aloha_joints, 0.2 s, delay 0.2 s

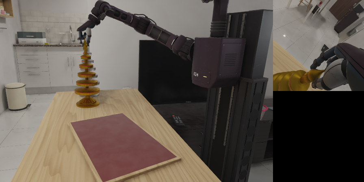R joints 129 50 -115 71 -85 71 -153, 590 -334 321, 0 0 -100, 99 -14 0, 7, tips 4 24 105, 22 49 106, 6 38 59, -8 35 53, -18 34 48. Torso joints 526. Base. Camera 764 722 372, -39 -88 -27, -92 40 2
[2.260, 0.877, -2.003, 1.240, -1.489, 1.239, -2.679, 0.08, 0.004, 0.024, 0.105, 0.022, 0.049, 0.106, 0.006, 0.038, 0.059, -0.008, 0.035, 0.053, -0.018, 0.034, 0.048, 0.526, 0.000, 0.000, 0.000]

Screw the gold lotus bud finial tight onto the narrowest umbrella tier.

[2.260, 0.877, -2.003, 1.242, -1.490, 1.239, -2.676, 0.00, 0.017, 0.042, 0.098, 0.017, 0.033, 0.097, 0.006, 0.038, 0.058, -0.008, 0.035, 0.052, -0.018, 0.034, 0.048, 0.525, 0.000, 0.000, 0.000]
